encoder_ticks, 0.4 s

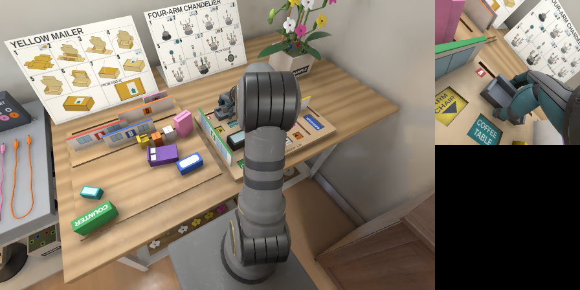R joints 23 24 -9 107 55 25 -75, 510 -188 35, 2 -1 -100, 100 -1 2, 45, tips 12 11 105, 18 68 106, 3 68 105. Torso joints 449. Base. Camera 5 123 613, 53 -28 -80, -48 -88 0
2307,2318,1950,3262,2678,2336,1191,45,12,11,105,18,68,106,3,68,105,449,0,0,2048

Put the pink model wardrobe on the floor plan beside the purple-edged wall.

2287,2294,1928,3255,2635,2360,1239,48,13,9,105,18,70,106,3,69,105,449,0,0,2048
